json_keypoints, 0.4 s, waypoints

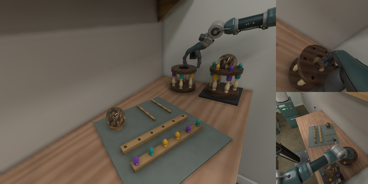R 537 -535 178, 2 -1 -100, 97 -24 2, 68, tips 14 5 125, 24 88 126, 6 88 126, -10 40 66, -22 40 59. Base. Camera 300 300 421, 57 -70 -44, -80 -60 -9
{"arm": {"points": [534.3, -534.4, 298.2, 493.9, -524.8, 177.2, 579.6, -545.7, 179.2], "thumb": [14.5, 4.6, 124.5], "index": [23.8, 87.7, 125.7], "middle": [6.1, 87.8, 125.5], "ring": [-10.2, 39.9, 65.8], "little": [-21.5, 39.8, 58.7]}, "base": [0.0, 0.0, 0.000]}

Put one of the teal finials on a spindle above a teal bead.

{"arm": {"points": [533.6, -529.3, 318.9, 499.3, -521.2, 198.1, 572.8, -539.2, 199.7], "thumb": [15.5, 12.6, 124.5], "index": [23.8, 79.7, 125.7], "middle": [6.0, 78.8, 125.5], "ring": [-10.3, 39.8, 65.5], "little": [-21.5, 38.7, 59.8]}, "base": [0.1, 0.0, 0.000]}
